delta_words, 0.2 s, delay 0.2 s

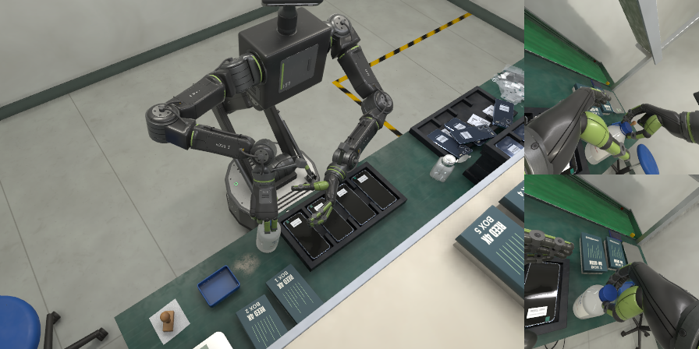R 36 962 498, 0 100 0, 4 0 -100, 25, tips 15 28 124, 23 69 125, 6 66 124, -10 43 56, -22 42 51. L 136 936 542, -93 9 -35, -36 -1 93, 96, tips 15 12 123, 21 -106 124, 4 -106 125, -12 -107 122, -28 -102 103. Camera 1129, 1 82 57, 100 -2 0

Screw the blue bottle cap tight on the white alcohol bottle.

R left 1 down 2 away 1 tipaway 0 close 15t503522493i498485496m501493497r500500500l500500500 L right 2 up 2 away 1 tipaway 0t500500500i500499500m500499500r500500500l500498499
